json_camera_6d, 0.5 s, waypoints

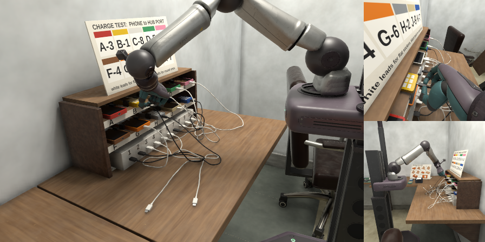R -119 -48 923, -34 71 62, 62 -32 71, 0, tips 17 36 106, 19 56 108, 6 45 62, -10 43 56, -22 42 51. Base. Camera 479, -5 -93 -37
{"arm": {"position": [-0.119, -0.048, 0.923], "rotation": [-0.703, -0.628, 0.333, 0.623, -0.319, 0.714], "gripper": 0.000, "thumb": [0.017, 0.036, 0.106], "index": [0.019, 0.056, 0.108], "middle": [0.006, 0.045, 0.062], "ring": [-0.010, 0.043, 0.056], "little": [-0.022, 0.042, 0.051]}, "base": [0.000, 0.000, 0.000]}

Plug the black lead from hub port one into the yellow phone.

{"arm": {"position": [-0.130, -0.051, 0.930], "rotation": [-0.691, -0.635, 0.345, 0.640, -0.315, 0.701], "gripper": 0.000, "thumb": [0.021, 0.057, 0.093], "index": [0.024, 0.035, 0.092], "middle": [0.007, 0.044, 0.063], "ring": [-0.010, 0.043, 0.055], "little": [-0.022, 0.042, 0.052]}, "base": [0.000, 0.000, 0.000]}
